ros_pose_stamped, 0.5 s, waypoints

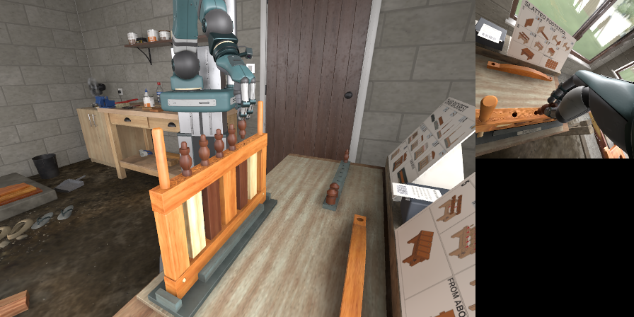R 479 326 1107, -1 0 -100, 81 59 0, 10, tips 14 33 124, 21 57 125, 3 58 126. Base. Camera 1042 437 1199, -92 -21 -34, -21 98 -2
pose: {position: {x: 0.4794, y: 0.3264, z: 1.1066}, orientation: {x: -0.454, y: -0.891, z: 0.001, w: 0.002}}
gripper: {position: 0.0097}
thumb: {thumb_x: 0.0144, thumb_y: 0.0331, thumb_z: 0.1242}
index: {index_x: 0.0209, index_y: 0.0573, index_z: 0.1249}
middle: {middle_x: 0.0034, middle_y: 0.0583, middle_z: 0.1258}
base: {forward: 0.0000, left: 0.0000, turn_left: 0.000}

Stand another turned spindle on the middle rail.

pose: {position: {x: 0.4793, y: 0.3274, z: 1.1013}, orientation: {x: -0.442, y: -0.897, z: 0.004, w: -0.007}}
gripper: {position: 0.0000}
thumb: {thumb_x: 0.0144, thumb_y: 0.0427, thumb_z: 0.1213}
index: {index_x: 0.0205, index_y: 0.0536, index_z: 0.1237}
middle: {middle_x: 0.0042, middle_y: 0.0527, middle_z: 0.1233}
